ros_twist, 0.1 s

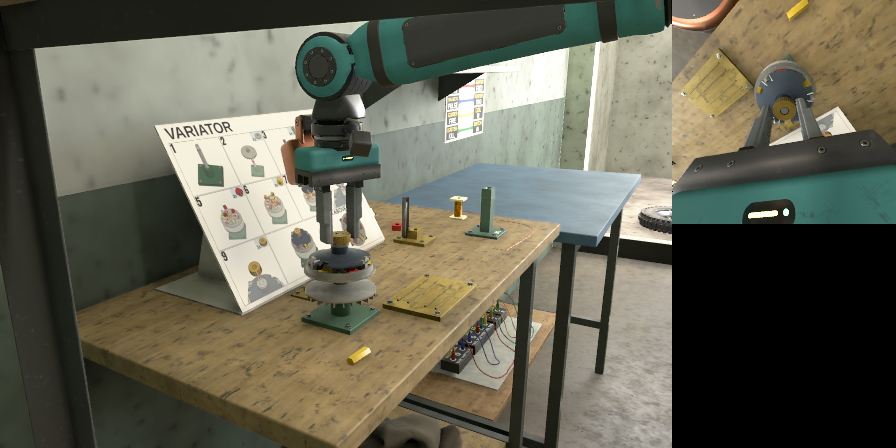R 574 -173 131, -1 0 -100, 75 67 0, 34. Camera 455 563 344, 16 -95 -26, -99 -16 -2

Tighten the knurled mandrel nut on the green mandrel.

twist: {linear: {x: 0.000, y: -0.001, z: 0.000}, angular: {x: 0.05, y: 0.01, z: 2.10}}
gripper: {position: 0.034}
